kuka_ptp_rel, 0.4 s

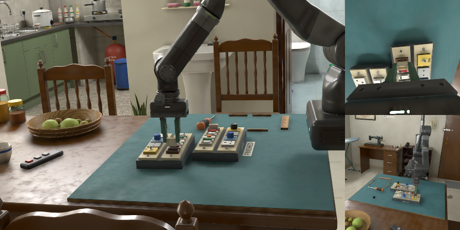R joints -14 56 84 0 40 -75, 586 59 95, 0 0 -100, 100 -2 0, 29. Torso joints 526. Base. Camera 270 1503 573, 20 -94 -26, -98 -19 -7

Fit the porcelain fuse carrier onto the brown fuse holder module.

PTP_REL {A1 -0.16, A2 0.33, A3 0.46, A4 -0.12, A5 -0.80, A6 -0.01}
GRIP(19.3)
